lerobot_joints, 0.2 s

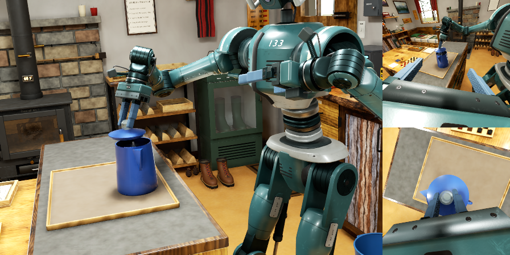R joints 65 37 -52 106 -121 96 36, 528 -153 217, 40 13 -91, 31 -95 0, 30. L joints -3 59 34 115 -44 82 -67, 349 291 360, 23 -95 -21, -93 -16 -32, 110. Torso joints 463. Base. Camera 956 1094 525, -45 -86 -25, -88 48 -7
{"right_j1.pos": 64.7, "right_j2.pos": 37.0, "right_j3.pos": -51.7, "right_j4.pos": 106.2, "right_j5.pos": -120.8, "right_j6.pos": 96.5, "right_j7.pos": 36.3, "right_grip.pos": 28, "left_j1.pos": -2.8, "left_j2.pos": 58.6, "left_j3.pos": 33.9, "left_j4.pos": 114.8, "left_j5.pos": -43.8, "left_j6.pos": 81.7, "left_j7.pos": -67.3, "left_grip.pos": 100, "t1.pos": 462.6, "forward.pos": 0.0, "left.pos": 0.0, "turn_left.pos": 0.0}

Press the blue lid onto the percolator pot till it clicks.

{"right_j1.pos": 63.2, "right_j2.pos": 38.0, "right_j3.pos": -51.3, "right_j4.pos": 111.1, "right_j5.pos": -119.9, "right_j6.pos": 98.1, "right_j7.pos": 39.0, "right_grip.pos": 0, "left_j1.pos": -2.8, "left_j2.pos": 58.5, "left_j3.pos": 33.9, "left_j4.pos": 114.8, "left_j5.pos": -43.9, "left_j6.pos": 81.7, "left_j7.pos": -67.3, "left_grip.pos": 100, "t1.pos": 463.2, "forward.pos": 0.1, "left.pos": 0.0, "turn_left.pos": 0.0}
